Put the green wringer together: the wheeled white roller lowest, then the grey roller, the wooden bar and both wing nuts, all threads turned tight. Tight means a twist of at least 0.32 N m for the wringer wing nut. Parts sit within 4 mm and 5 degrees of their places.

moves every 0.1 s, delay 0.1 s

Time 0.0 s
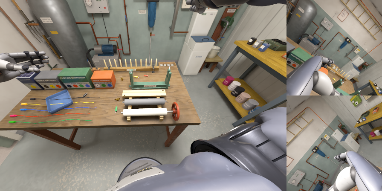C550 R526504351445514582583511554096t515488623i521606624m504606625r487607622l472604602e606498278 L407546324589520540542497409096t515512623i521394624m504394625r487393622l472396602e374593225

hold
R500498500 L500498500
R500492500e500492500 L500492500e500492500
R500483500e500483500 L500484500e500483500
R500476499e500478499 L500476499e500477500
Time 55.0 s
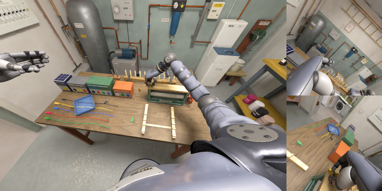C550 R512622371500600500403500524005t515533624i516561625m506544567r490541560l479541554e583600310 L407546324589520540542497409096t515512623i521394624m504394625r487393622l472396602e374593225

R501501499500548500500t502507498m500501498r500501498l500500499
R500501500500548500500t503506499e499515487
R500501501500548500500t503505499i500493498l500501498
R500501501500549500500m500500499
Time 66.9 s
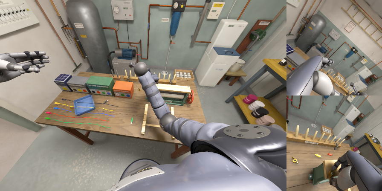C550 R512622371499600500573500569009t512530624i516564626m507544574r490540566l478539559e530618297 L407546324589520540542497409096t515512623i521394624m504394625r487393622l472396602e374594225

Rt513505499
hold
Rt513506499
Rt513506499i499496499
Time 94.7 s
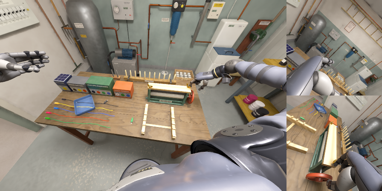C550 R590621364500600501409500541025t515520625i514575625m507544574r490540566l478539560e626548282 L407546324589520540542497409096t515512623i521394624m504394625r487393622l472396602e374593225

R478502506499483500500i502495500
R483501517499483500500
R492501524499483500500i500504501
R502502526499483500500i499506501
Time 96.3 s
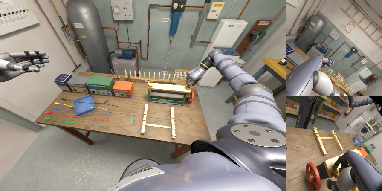C550 R584622371497600505414500448021t515520625i516568624m507544574r490540566l478539560e606574307 L407546324589520540542497409096t515512623i521394624m504394625r487393622l472396602e374593225

R493500510502494502500i499506501
Ri498506501
hold
Ri498503500
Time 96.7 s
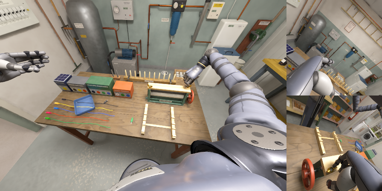C550 R582622373495600506417499444024t515520625i515574626m507544574r490540566l478539560e603574310 L407546324589520540542497409096t515512623i521394624m504394625r487393622l472396602e374593225

hold
hold
R499500498t500502500
R499500496t500506500i500499500
R499500495500501499500i501499500
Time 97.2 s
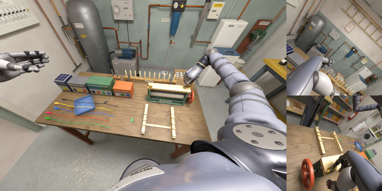C550 R582622372495600506417500444024t515521625i514576625m507544574r490540566l478539560e604574309 L407546324589520540542497409096t515512623i521394624m504394625r487393622l472396602e374593225

R499500495t500505500
R500500496t500504500
R500500497t500504500
R500500498500501500500t500502499i500497499
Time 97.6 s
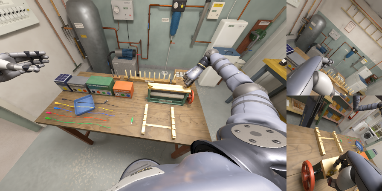C550 R582622371496600506417500444017t515527625i515575626m507544574r490540566l478539560e606574308 L407546324589520540542497409096t515512623i521394624m504394625r487393622l472396602e374593225

Rt500505499i500492499m500500497r500500498l501501498
Rt500501500i500493500m499500500r500500501l500501500
Rt500499500i500501500r500500501
R499500500499501500500t500503499i500498500m500499500r500500499l500500499
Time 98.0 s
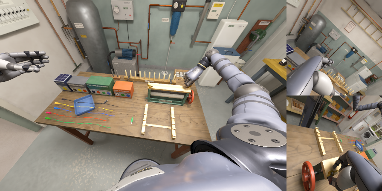C550 R582622370496600506416500445011t515531624i515568625m506544573r490540566l479539559e607574307 L407546324589520540542497409096t515512623i521394624m504394625r487393622l472396602e374593225

Rt500507499i500495499m500500497r500500497l501500497
R500500500498504499500t500507499r500500497
R500500500497508498500m500500497r500500497l501500498
R499500500496509498500t500506499i500497500m500500497r500500497l500500498e502496499
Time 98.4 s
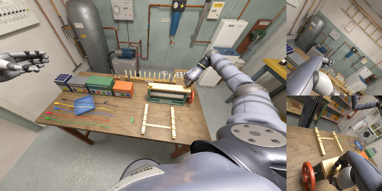C550 R582622370497600504414500449006t515533624i515565624m506544571r490540563l479539557e606574307 L407546324589520540542497409096t515512623i521394624m504394625r487393622l472396602e374593225

R498500500496511498500t501506499m500500497r500500497l500500498
R499500500497518499500m500500497r500500497l500500498
R499500499499526500500t501507498i500498499m500500497r500501498l500501498
R499500499500531500500t501508498i500497499
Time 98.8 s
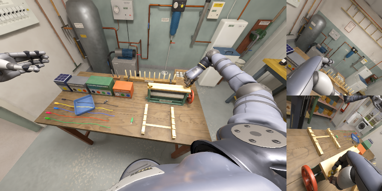C550 R582622371500600500405500470005t514533624i516563625m506543567r490540559l479540554e611572303 L407546324589520540542497409096t515512623i521394624m504394625r487393622l472396602e374593225

R499500499500532500500m500501498r499501499l500501499
R499500499500532500500r499501499l500501499
R499500500501532500500
R499500500501531501500r500501499
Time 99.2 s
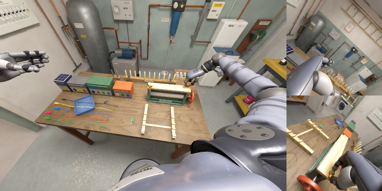C550 R582622370501600499401501516005t512534624i515563624m506544565r490541558l478541553e620565292 L407546324589520540542497409096t515512623i521394624m504394625r487393622l472396602e374593225

R499500500500531501500
R499500501500532500500
R499500501501532500500
R500500501501532500500
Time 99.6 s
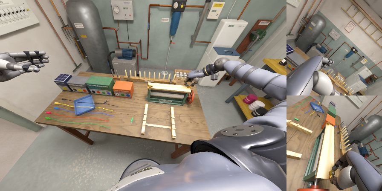C550 R582622370501600499419501559005t511534624i516563624m506544564r490542557l478541552e625553285 L407546324589520540542497409096t515512623i521394624m504394625r487393622l472396602e374593225

R500500501500530500500
R500500501500523501500
R500500502501515501500
R500500500500499500500
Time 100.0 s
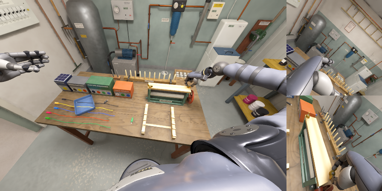C550 R582622370500600500446500584005t508534623i516563624m506544564r490542557l478541552e626546283 L407546324589520540542497409096t515512623i521394624m504394625r487393622l472396602e374593225

R501500500
hold
hold
hold
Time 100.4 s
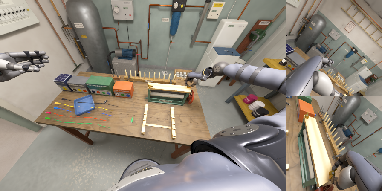C550 R582622370500600500443500582005t508534624i516563624m506544564r490542557l478541552e626547283 L407546324589520540542497409096t515512623i521394624m504394625r487393622l472396602e374593225

R500500501500513500500
R500501500500524500500
R501501500500529500500
R501501500499530500500
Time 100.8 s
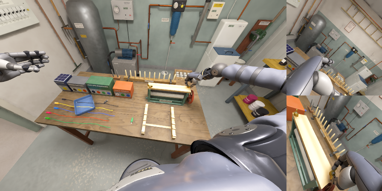C550 R582622370500600499466500594004t505535623i517563624m506544564r490542557l478541552e626545282 L407546324589520540542497409096t515512623i521394624m504394625r487393622l472396602e374593225

R501500501500531499500t510504499
R502500501500530499500t511506499
R502500501501521500500
hold
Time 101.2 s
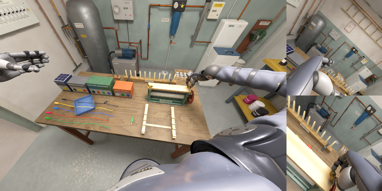C550 R581622370500600500503500600004t502535622i517562624m506544564r490542557l478541552e626548283 L407546324589520540542497409096t515512623i521394624m504394625r487393622l472396602e374593225

hold
hold
R503500500499512499500
R503500500499522499500
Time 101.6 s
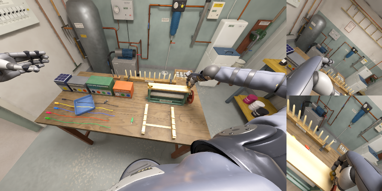C550 R581622370500600500509500600003t502535622i518562624m506544564r490542557l478541552e626549284 L407546324589520540542497409096t515512623i521394624m504394625r487393622l472396602e374593225

R503500500500527500500
R503500499500526500500
R504500499499518500500
hold
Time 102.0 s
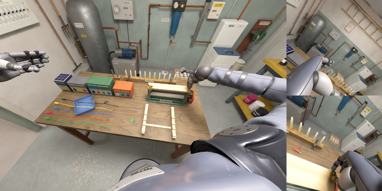C550 R581622370499600500538500592002t499536621i518562624m506544564r490542557l478541552e624557286 L407546324589520540542497409096t515512623i521394624m504394625r487393622l472396602e374593225

hold
R504500498499481499500
R504501498499461499500t514505501i499499499
R503500498499457500500t513501501i499501500m500500502r500500502l501499501
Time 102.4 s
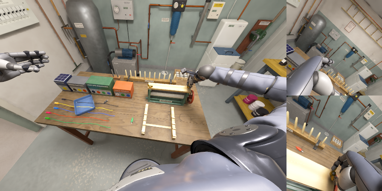C550 R582622370500600499511501599003t506536622i517563624m506544564r490542557l478541552e626550284 L407546324589520540542497409096t515512623i521394624m504394625r487393622l472396602e374593225

R502500499500463500500t509492502i498506501m500500506l500499502
R501500501501478500500t506486502i498508501m500498508r500500505l500499504
R500500501501492500500t504485502i498508501m500498505r500499504l500499503
R499499501t502490500m500499503
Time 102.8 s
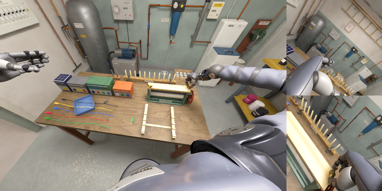C550 R582622370501600499476501597015t514527624i516570625m506543571r490542561l478540555e626544282 L407546324589520540542497409096t515512623i521394624m504394625r487393622l472396602e374593225

R499498500500500501500t501496500m500501502r500500502l500500502 L499500499
Rt500500499r500500502
R500500500500500500500t500501500r500500502
R501501500i500499500l501500501
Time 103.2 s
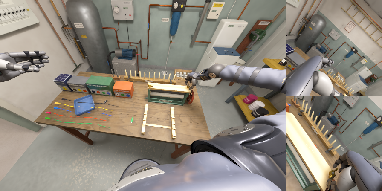C550 R582622370500600500476500597022t515521624i515573626m506543574r490541564l478540558e626544282 L407546324589520540542497409096t515512623i521394624m504394625r487393622l472396602e374593225

R500499500r500499501
R500495500r500499501 L500500500
R500490499l500499501
R500482499
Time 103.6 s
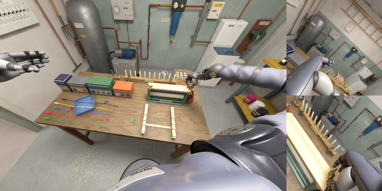C550 R582620370500600500476500597022t515521624i515572626m506543574r490540566l479539559e626543282 L407546324589520540542497409096t515512623i521394624m504394625r487393622l472396602e374593225

R500476499502500500500
R500475496507501501500
R499479492513502503500
R499481489516503504500
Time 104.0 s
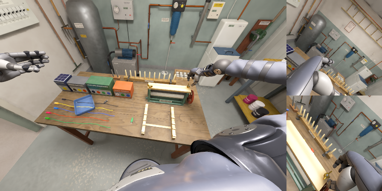C550 R582610369499599510477490597022t515521624i515572626m506543574r490540566l478539559e626533277 L407546324589520540542497409096t515512623i521394624m504394625r487393622l472396602e374593225

R498483487516502504500
R498484488517502504500
R499485489517502504500
R498486491516502504500
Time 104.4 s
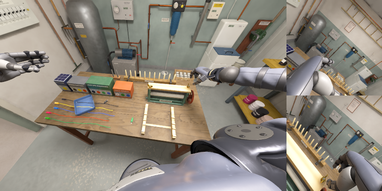C550 R581604365494595532481468593022t515521624i515572626m506543574r490540566l478539559e628532268 L407546324589520540542497409096t515512623i521394624m504394625r487393622l472396602e374593225

R498488492514502503500
R499491494510501502500
R499494496506501501500
hold
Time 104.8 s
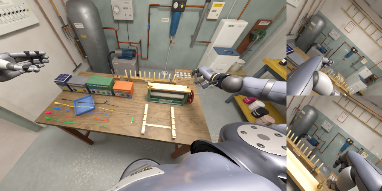C550 R580599363492587548485451586022t515521624i515572626m506543574r490540566l478539559e631539258 L407546324589520540542497409096t515512623i521394624m504394625r487393622l472396602e374593225

hold
hold
hold
hold
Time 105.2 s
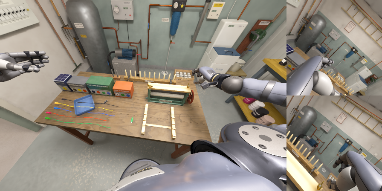C550 R580599362492587549485450585022t515521624i515572626m506543574r490540566l478539559e631539257 L407546324589520540542497409096t515512623i521394624m504394625r487393622l472396602e374593225

hold
hold
hold
hold
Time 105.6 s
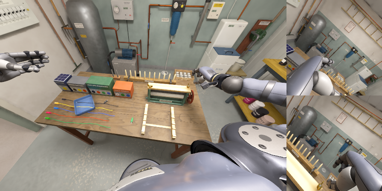C550 R580598362492587549485450585022t515521624i515572626m506543574r490540566l478539559e631539257 L407546324589520540542497409096t515512623i521394624m504394625r487393622l472396602e374593225

hold
hold
hold
hold
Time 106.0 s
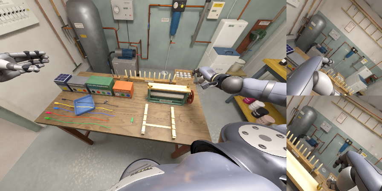C550 R580598362492587549485450585022t515521624i515572626m506543574r490540566l478539559e631539257 L407546324589520540542497409096t515512623i521394624m504394625r487393622l472396602e374593225

done
